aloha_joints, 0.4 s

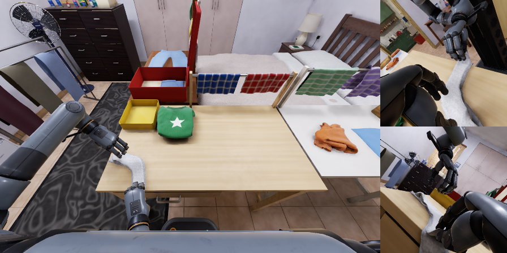R joints -12 1 -82 87 -83 -59 88, 267 226 809, 53 23 -82, 78 26 58, 0, tips 17 42 122, 24 55 124, 6 53 124, -13 48 121. L joints 8 60 -5 101 105 -101 -90, 422 343 863, -4 -9 -99, 38 92 -10, 45, tips 17 -16 123, 26 -78 125, 6 -78 124, -15 -78 121. Torso joints 650. Base. Head 0 50. Camera 127 0 1400, 64 0 -77, 0 -100 0
[0.139, 1.049, -0.093, 1.764, 1.829, -1.766, -1.569, 0.47, 0.017, -0.016, 0.123, 0.026, -0.078, 0.125, 0.006, -0.078, 0.124, -0.015, -0.078, 0.121, -0.201, 0.014, -1.436, 1.525, -1.449, -1.022, 1.529, 0.00, 0.017, 0.042, 0.122, 0.024, 0.055, 0.124, 0.006, 0.053, 0.124, -0.013, 0.048, 0.121, 0.650, 0.000, 0.000, 0.000, -0.001, 0.872]

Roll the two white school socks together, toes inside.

[0.139, 1.049, -0.094, 1.764, 1.829, -1.766, -1.570, 0.47, 0.017, -0.016, 0.123, 0.026, -0.078, 0.125, 0.006, -0.078, 0.124, -0.015, -0.078, 0.121, -0.283, -0.041, -1.400, 1.586, -1.273, -1.013, 1.307, 0.00, 0.020, 0.064, 0.112, 0.023, 0.040, 0.118, 0.006, 0.046, 0.121, -0.013, 0.050, 0.121, 0.650, 0.000, 0.000, 0.000, 0.000, 0.872]
